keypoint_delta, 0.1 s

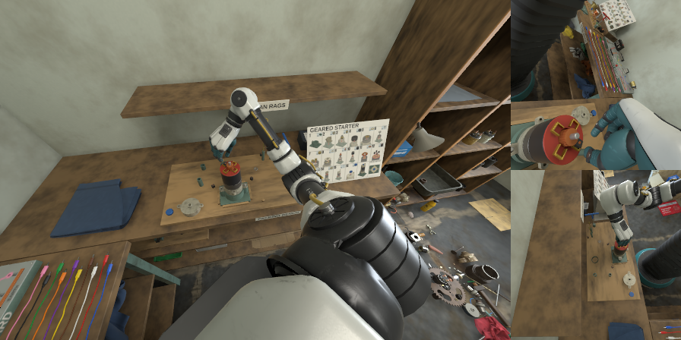R -120 462 471, -19 97 15, -60 0 -80, 8, tips 15 31 124, 16 63 126, 6 44 74, -10 40 66, -21 39 60. Base. Head -44 49. Camera 724, 0 75 66, 100 0 0

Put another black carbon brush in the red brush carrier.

R487505505515503502498501501t500495500i499504500m500500500r500500500l500500500 B500500500 E501500
